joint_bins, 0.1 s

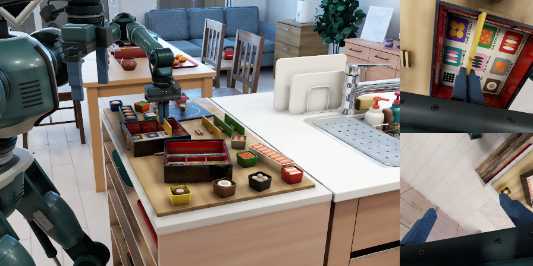R joints -21 135 47 96 -46 99 -143, 392 -274 359, 0 0 -100, 0 100 0, 110. L joints 117 65 -122 121 -84 79 -7, 380 284 90, -1 1 -100, -86 -51 0, 3. Torso joints 374. Base. Camera 750 -1057 590, -17 92 -37, 98 18 0

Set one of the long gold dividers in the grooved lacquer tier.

128 128 128 128 128 128 128 255 127 128 128 128 127 127 128 1 128 128 128 128
